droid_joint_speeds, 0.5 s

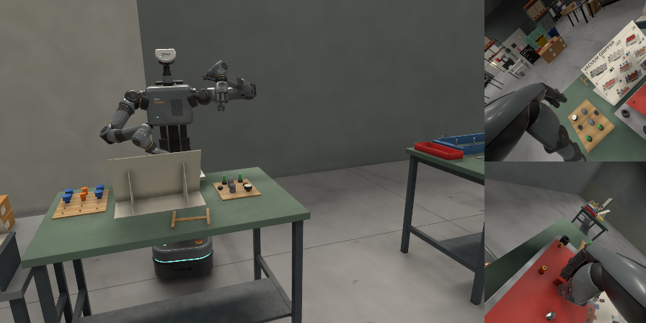R joints 41 34 -40 96 84 -77 -52, 528 -19 104, -1 6 -100, -20 98 6, 3, tips 17 36 123, 24 56 125, 6 56 124, -14 43 56. L joints 17 91 14 133 85 -86 48, 480 298 418, 0 0 -100, -100 0 0, 96, tips 17 11 123, 29 -102 124, 6 -104 125, -13 -40 67. Torso joints 707. Base. Camera 2417 166 692, -95 12 -29, 13 99 -4

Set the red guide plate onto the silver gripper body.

[0.01, 0.00, 0.00, 0.01, 0.00, -0.01, 0.01, 0.86, -0.002, -0.027, 0.004, 0.001, 0.021, 0.003, 0.000, 0.020, 0.003, 0.000, 0.000, 0.003, 0.15, -0.12, -0.78, -0.07, -0.48, 0.45, -0.05, 0.41, 0.000, -0.031, 0.000, -0.003, 0.035, 0.001, 0.000, 0.036, 0.000, 0.000, 0.000, 0.000, 0.000, 0.000, 0.000, 0.000]
